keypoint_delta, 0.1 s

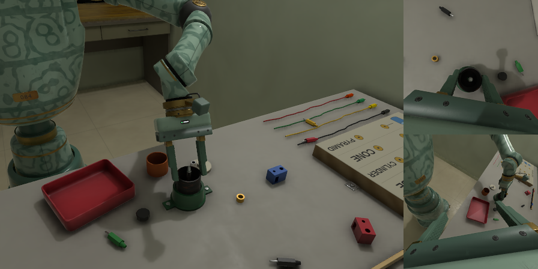R -381 191 448, 52 66 54, 86 -40 -32, 110. L -6 407 484, 18 86 -48, -94 1 -33, 51. Base. Camera 484, 3 54 84, 100 -5 0

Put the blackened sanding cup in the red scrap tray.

R500500500 L500467501503499501495499498 B500500500
